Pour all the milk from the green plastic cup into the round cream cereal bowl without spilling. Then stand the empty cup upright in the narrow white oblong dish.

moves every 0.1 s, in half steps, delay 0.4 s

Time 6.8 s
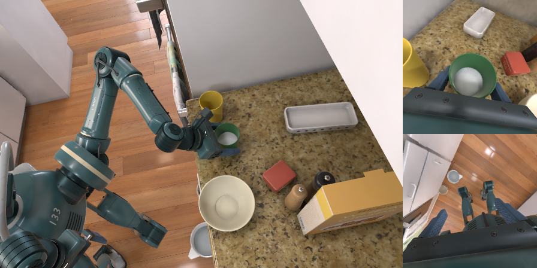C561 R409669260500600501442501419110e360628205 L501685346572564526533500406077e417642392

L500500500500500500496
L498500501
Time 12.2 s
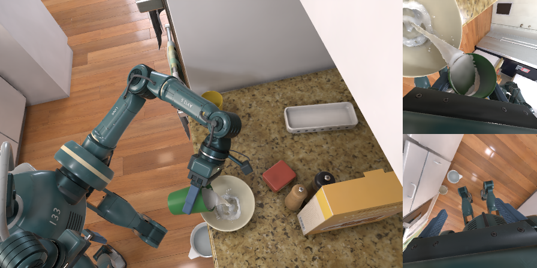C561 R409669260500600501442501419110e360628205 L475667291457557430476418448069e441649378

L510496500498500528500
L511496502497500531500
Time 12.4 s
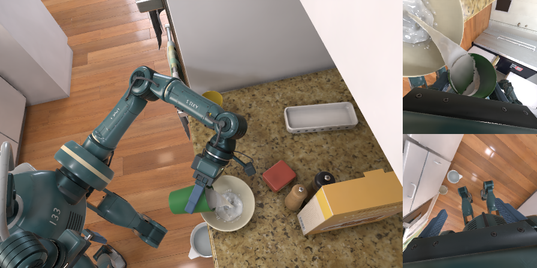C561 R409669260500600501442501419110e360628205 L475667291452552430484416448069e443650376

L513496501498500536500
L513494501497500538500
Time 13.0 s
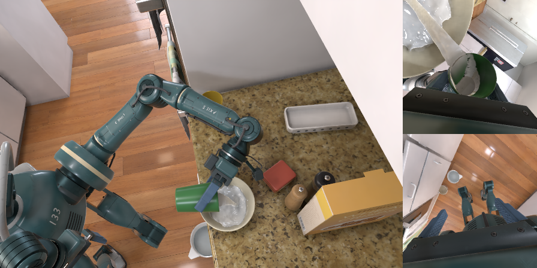C561 R409669260500600501442501419110e360628205 L478666291438532429513414451069e448652371

hold
hold
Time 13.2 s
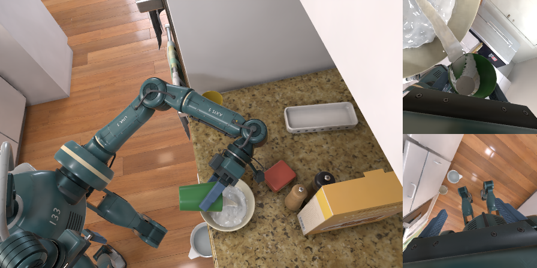C561 R409669260500600501442501419110e360628205 L480665292434522428524416452069e450654369

L500498500
hold
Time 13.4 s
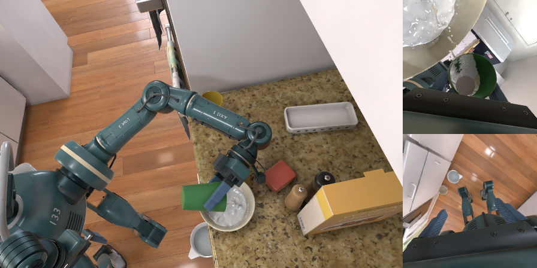C561 R409669260500600501442501419110e360628205 L481665292432516428531418452069e451655367

hold
L498500501501500497500
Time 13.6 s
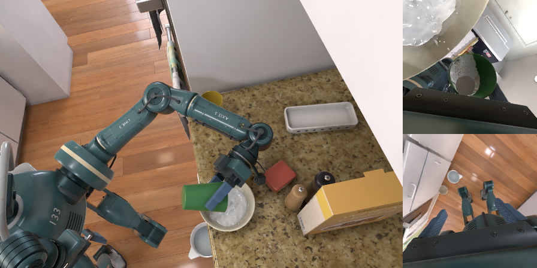C561 R409669260500600501442501419110e360628205 L481665292432514428533418453069e452656367

L496500501502500492500
L492500498501500484500
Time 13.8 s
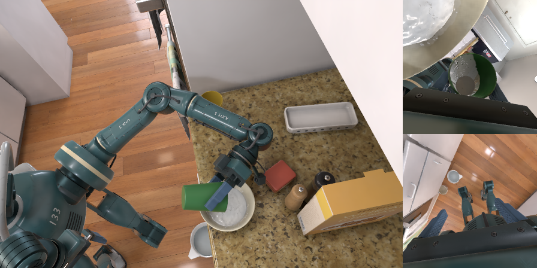C561 R409669260500600501442501419110e360628205 L481665292432514428533418453069e452656367

L487498499503500476500
L484492499503500466500
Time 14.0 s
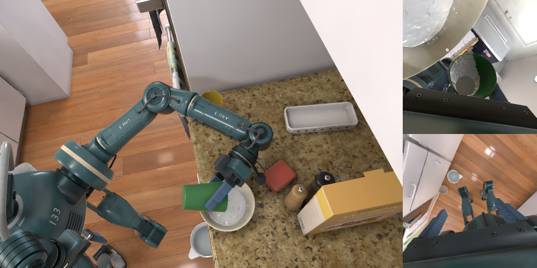C561 R409669260500600501442501419110e360628205 L481665292432514428533418453069e452656367

L483486500503500459500
L483484500504500456500
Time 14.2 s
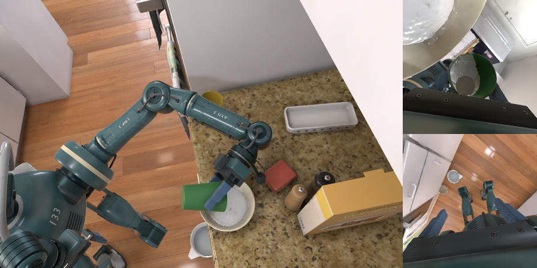C561 R409669260500600501442501419110e360628205 L481665292433516428531418452069e452655367

L484486499504500453500
L487490499504500453500
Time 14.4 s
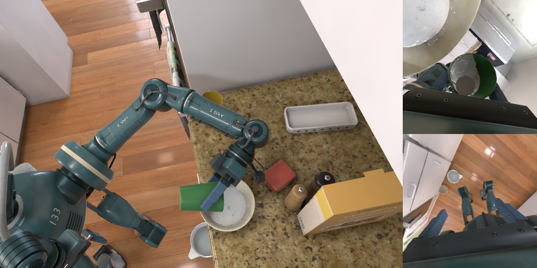C561 R409669260500600501442501419110e360628205 L479664292435524428522415451069e450654368

L491494501504498453500e470478520
L504500509504494453500
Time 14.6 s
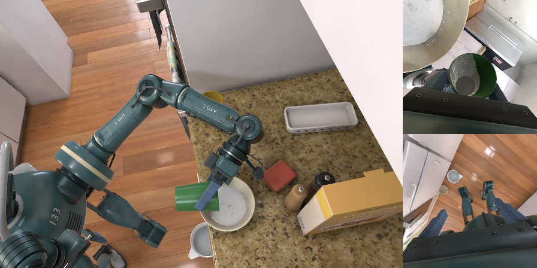C561 R409669260500600501442501419110e360628205 L477663291439535429508414450069e448652370

L517504517504490453500
L538506530505484455500
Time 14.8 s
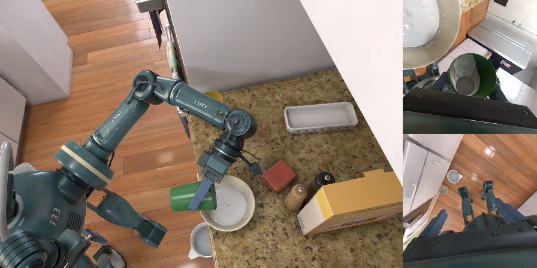C561 R409669260500600501442501419110e360628205 L476662291444543429497414449069e445649372

L557506541508478455500
L576506554510470454500
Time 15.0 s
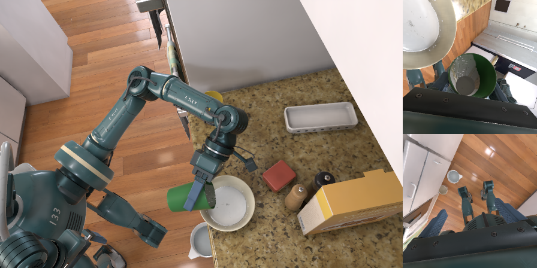C561 R409669260500600501442501419110e360628205 L475661291453553430483416448069e442647374

L590504564513464455500
L604504577516460457500
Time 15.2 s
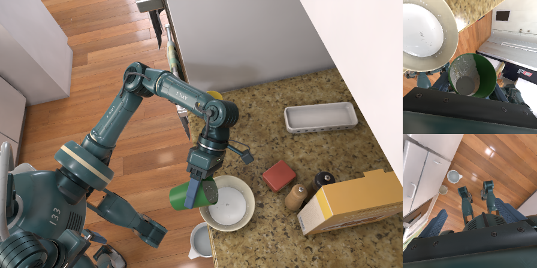C561 R409669260500600501442501419110e360628205 L478662294469563429468423445069e439647378

L614504584519456458500e476492514
L620504590522454458500
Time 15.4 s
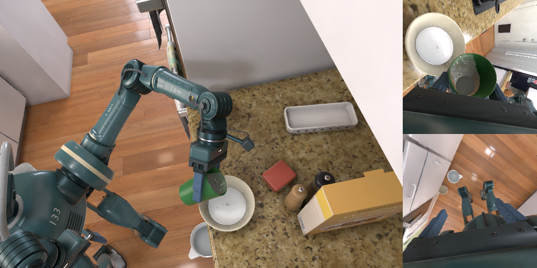C561 R409669260500600501442501419110e360628205 L485662299486569429461430440069e437647381

L620502592526452460500
L619502595529450465500
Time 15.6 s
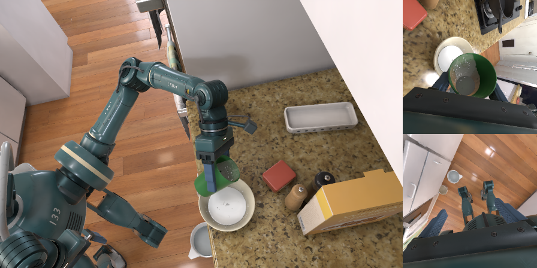C561 R409669260500600501442501419110e360628205 L494663306507573432459440431069e434648384

L618502596529452468500
L619504598530452472500
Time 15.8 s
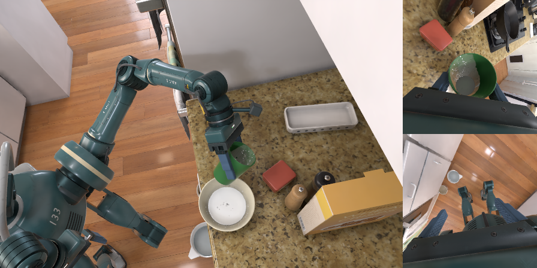C561 R409669260500600501442501419110e360628205 L507663315528575440463451421069e432648386

L616504597528452478500
L611504594526454485500
